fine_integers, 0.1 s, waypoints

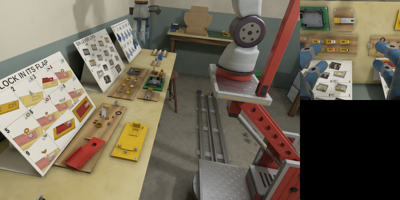R 644 -3 321, -5 -1 -100, -4 100 0, 90, tips 18 -55 147, 18 51 147, -18 51 147, -18 -51 147. Base. Camera 440 942 539, 12 -86 -49, -98 -19 8
64450,-291,32070,615,-30861,87,8959,1842,-5500,14702,1842,5060,14702,-1842,5060,14702,-1842,-5062,14702,0,0,0

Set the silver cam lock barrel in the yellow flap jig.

64845,337,32291,556,-30918,22,8006,1842,-5057,14700,1842,4281,14703,-1842,4281,14703,-1842,-4282,14703,-1,-56,0
